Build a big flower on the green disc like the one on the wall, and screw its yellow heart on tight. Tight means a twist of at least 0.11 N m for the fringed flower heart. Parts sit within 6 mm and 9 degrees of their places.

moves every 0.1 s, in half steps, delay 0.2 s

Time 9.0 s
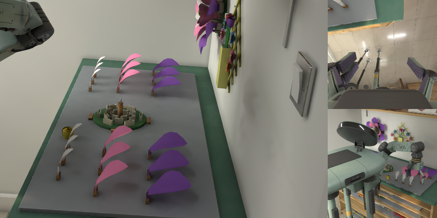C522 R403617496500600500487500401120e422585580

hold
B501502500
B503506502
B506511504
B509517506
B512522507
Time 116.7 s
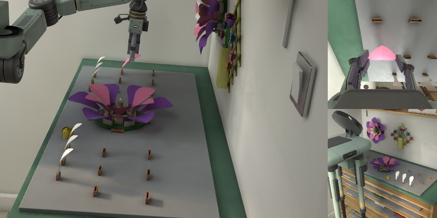C522 R481647740493600500502501400069e401606713

hold
hold
R500486500e500486496
R500470500
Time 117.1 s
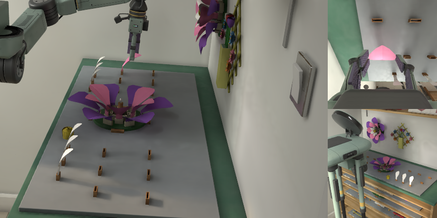C522 R481647740494600500502501400069e401605713

R500442500
R500424496
R500422484500492500500e512458482
R501434466500484500500
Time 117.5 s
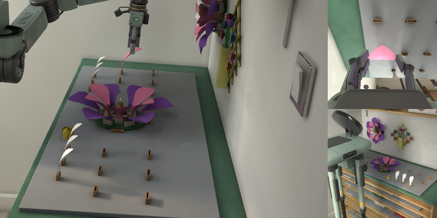C522 R481638741494600500502500400069e402602712

R499460436500468498500
R500482406500454498500e472482497
R498496378500440498500e468488499
R499500362500432498500e474494501
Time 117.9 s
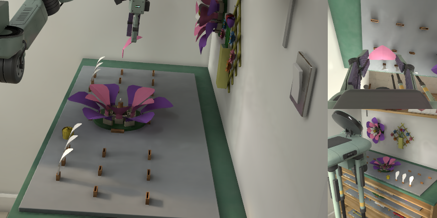C522 R481627730495600500519501402069e402595709

R497502350500426498500e486500502
R497502348500426498500e498500500
R499502350500426498500e512498498
R499502352500426498500e526500497
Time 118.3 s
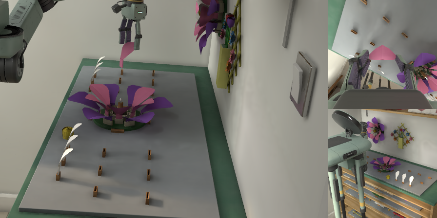C522 R480627697497600499569502427069e396592709

R499502350500426498500e540500495
R497506354500428500500e552500491
R499516374498438500500e552498489
R498532394498448500500e540490485
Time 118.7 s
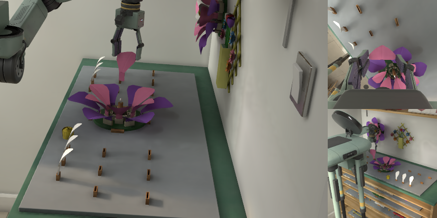C522 R480627670499600500594501466069e401592708

R499544426500464500500e526492489
R499550456500480500500e514500496
R500542480498490500500e506510504
R500526494
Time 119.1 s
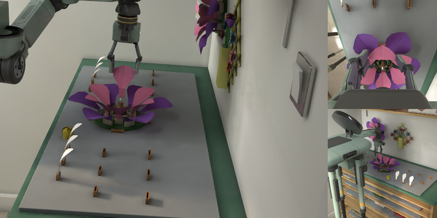C522 R479635650499600501600501500069e410590705

R500512500
hold
hold
hold
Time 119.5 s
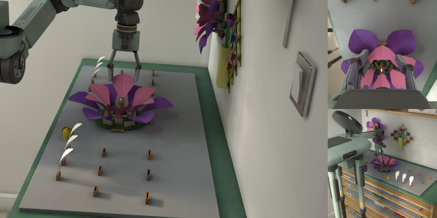C522 R479639649499600500600501502069e411591705

R500502500498500496500
R498504502
R498508502498502498500
R498512500
R500518500
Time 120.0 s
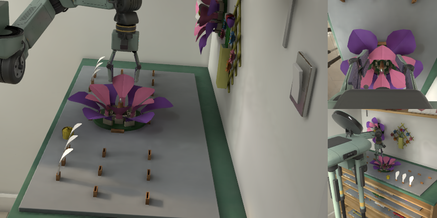C522 R479639649500600499600500502069e410592706

R500522500
R500520500
R500512500
R500506500
